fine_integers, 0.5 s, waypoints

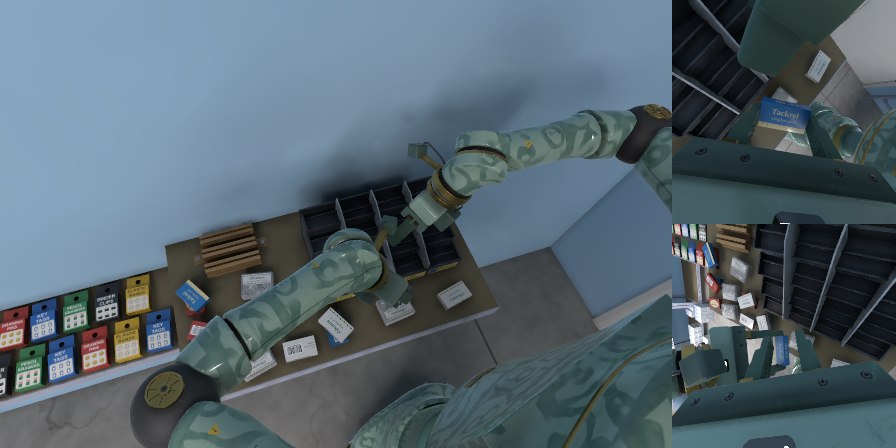R 415 -26 192, 11 46 -88, 27 -87 -42, 32. L 358 22 120, -9 -43 -90, -95 -24 21, 63. Base. Camera 183 276 869, 40 -28 -87, -53 -85 3
41465,-2643,19162,-26505,-3361,-2373,3179,35762,2218,12002,21839,-16223,2603,6259,0,0,0

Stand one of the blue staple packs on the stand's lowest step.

39789,9943,19089,-23502,2909,-1183,3179,40705,13704,16454,15260,-19294,6344,5993,-6,-3,1
